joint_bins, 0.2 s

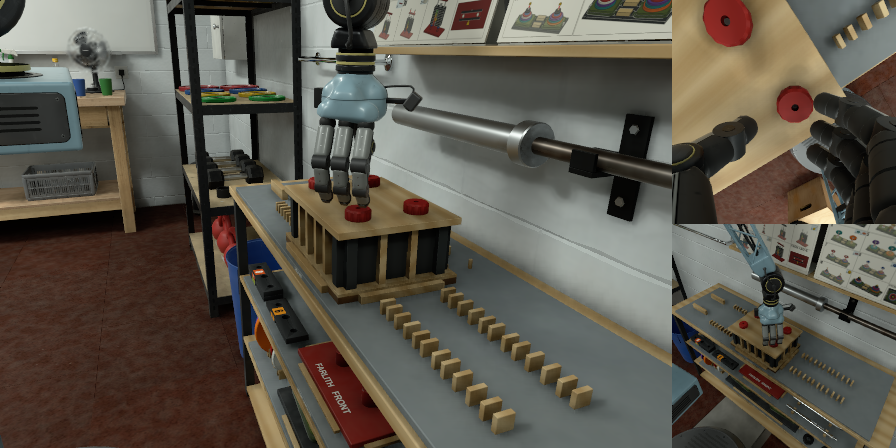R joints -15 34 -32 127 39 28 90, 569 -122 185, 0 2 -100, -73 -68 -1, 54, tips 0 -39 176, 30 37 178, 0 38 178, -30 37 178. Torso joints 584. Camera 180 -800 389, 44 83 -33, 88 -47 1

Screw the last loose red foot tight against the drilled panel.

138 123 143 127 106 125 78 90 128 128 128 128 128 128 128 128 128 128 128 128 128
